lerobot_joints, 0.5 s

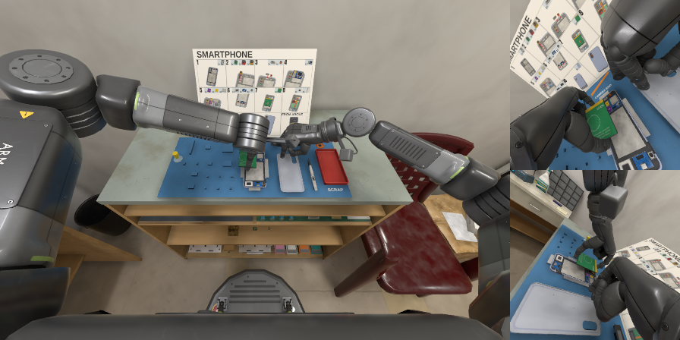R joints 67 51 -68 101 108 -46 -41, 475 -94 69, 9 33 -94, 24 91 34, 0, tips 21 45 80, 17 48 125, 6 44 75, -10 40 66, -23 39 60. L joints 104 15 -111 106 57 -80 96, 484 21 53, 3 15 -99, -100 -1 -3, 50, tips 15 -2 124, 15 -90 125, 7 -44 63, -10 -42 56, -22 -41 51. Torso joints 291. Base. Head 0 50. Camera 90 -2 494, 61 0 -79, 0 -100 0
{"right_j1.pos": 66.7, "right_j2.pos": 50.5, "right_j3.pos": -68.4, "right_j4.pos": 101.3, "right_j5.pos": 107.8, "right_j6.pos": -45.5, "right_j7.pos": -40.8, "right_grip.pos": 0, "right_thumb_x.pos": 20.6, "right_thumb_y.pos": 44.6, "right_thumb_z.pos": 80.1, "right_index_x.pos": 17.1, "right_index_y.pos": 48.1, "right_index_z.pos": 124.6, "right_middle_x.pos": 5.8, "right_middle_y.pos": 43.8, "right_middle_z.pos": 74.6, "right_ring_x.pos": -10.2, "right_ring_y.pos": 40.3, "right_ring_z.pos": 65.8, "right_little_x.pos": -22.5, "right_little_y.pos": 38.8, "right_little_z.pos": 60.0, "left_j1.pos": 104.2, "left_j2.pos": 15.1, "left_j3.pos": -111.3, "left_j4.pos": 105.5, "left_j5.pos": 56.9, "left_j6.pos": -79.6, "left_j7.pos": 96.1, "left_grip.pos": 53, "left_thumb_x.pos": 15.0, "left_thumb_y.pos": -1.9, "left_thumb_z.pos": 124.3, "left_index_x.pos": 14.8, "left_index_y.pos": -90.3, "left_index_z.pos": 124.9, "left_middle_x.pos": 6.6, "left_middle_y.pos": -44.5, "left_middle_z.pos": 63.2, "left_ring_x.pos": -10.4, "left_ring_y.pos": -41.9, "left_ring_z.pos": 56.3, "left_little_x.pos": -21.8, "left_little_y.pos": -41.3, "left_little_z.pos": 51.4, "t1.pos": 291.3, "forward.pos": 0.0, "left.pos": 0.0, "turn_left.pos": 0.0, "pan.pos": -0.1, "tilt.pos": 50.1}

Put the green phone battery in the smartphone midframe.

{"right_j1.pos": 66.2, "right_j2.pos": 49.1, "right_j3.pos": -66.0, "right_j4.pos": 92.8, "right_j5.pos": 112.5, "right_j6.pos": -50.1, "right_j7.pos": -48.9, "right_grip.pos": 0, "right_thumb_x.pos": 20.5, "right_thumb_y.pos": 44.7, "right_thumb_z.pos": 80.1, "right_index_x.pos": 16.6, "right_index_y.pos": 47.8, "right_index_z.pos": 124.6, "right_middle_x.pos": 5.8, "right_middle_y.pos": 43.1, "right_middle_z.pos": 75.0, "right_ring_x.pos": -10.2, "right_ring_y.pos": 40.4, "right_ring_z.pos": 65.7, "right_little_x.pos": -22.4, "right_little_y.pos": 38.3, "right_little_z.pos": 60.1, "left_j1.pos": 102.5, "left_j2.pos": 9.0, "left_j3.pos": -112.1, "left_j4.pos": 105.9, "left_j5.pos": 56.9, "left_j6.pos": -83.8, "left_j7.pos": 100.7, "left_grip.pos": 36, "left_thumb_x.pos": 15.2, "left_thumb_y.pos": -12.0, "left_thumb_z.pos": 124.6, "left_index_x.pos": 15.8, "left_index_y.pos": -80.2, "left_index_z.pos": 125.2, "left_middle_x.pos": 6.6, "left_middle_y.pos": -44.5, "left_middle_z.pos": 63.2, "left_ring_x.pos": -10.6, "left_ring_y.pos": -42.1, "left_ring_z.pos": 56.1, "left_little_x.pos": -21.2, "left_little_y.pos": -40.9, "left_little_z.pos": 51.7, "t1.pos": 290.7, "forward.pos": 0.0, "left.pos": 0.0, "turn_left.pos": 0.0, "pan.pos": -0.2, "tilt.pos": 50.0}
